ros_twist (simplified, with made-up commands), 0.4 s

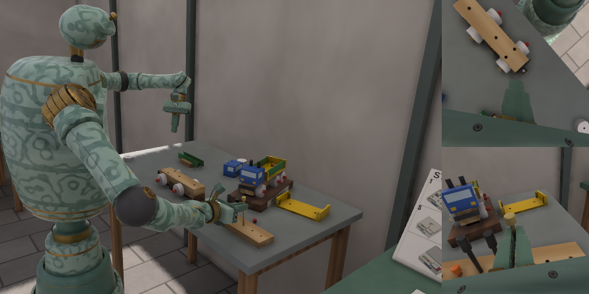R 558 -170 94, 89 43 -16, 45 -89 4, 5. L 393 326 223, -17 -30 -94, -87 49 0, 0. Base. Camera 199 -1233 658, 24 92 -31, 97 -24 4

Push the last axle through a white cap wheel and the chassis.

right_twist: {linear: {x: -0.004, y: 0.001, z: 0.059}, angular: {x: 0.00, y: 0.00, z: 0.00}}
right_gripper: {position: 0.000}
left_twist: {linear: {x: 0.000, y: 0.000, z: 0.000}, angular: {x: 0.00, y: 0.00, z: 0.00}}
left_gripper: {position: 0.000}
cmd_vel: {linear: {x: 0.000, y: 0.000}, angular: {z: 0.000}}
